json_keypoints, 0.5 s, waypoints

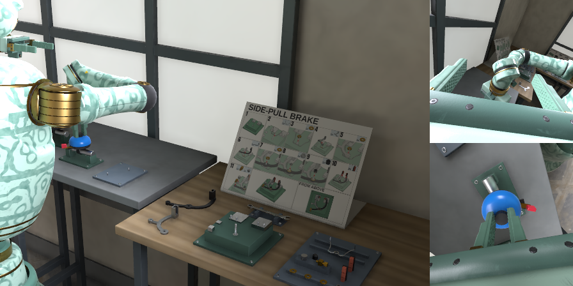R 440 -20 946, -1 1 -100, -91 42 1, 21. L 451 118 1223, 20 -98 -7, -97 -20 12, 110. Base. Camera -1049 -1130 1647, 86 35 -37, 39 -92 2
{"right": {"points": [440.9, -21.6, 1066.1, 458.8, -28.6, 945.9, 421.5, -11.6, 946.3]}, "left": {"points": [427.8, 235.7, 1231.8, 388.2, 105.1, 1231.1, 514.6, 131.6, 1215.8]}, "base": [0.0, 0.0, 0.000]}

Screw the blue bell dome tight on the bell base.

{"right": {"points": [441.5, -21.3, 1067.8, 467.9, -32.6, 947.4, 413.4, -7.2, 948.1]}, "left": {"points": [428.3, 235.7, 1231.7, 388.7, 105.1, 1230.9, 515.0, 131.6, 1215.6]}, "base": [0.0, -0.1, 0.000]}
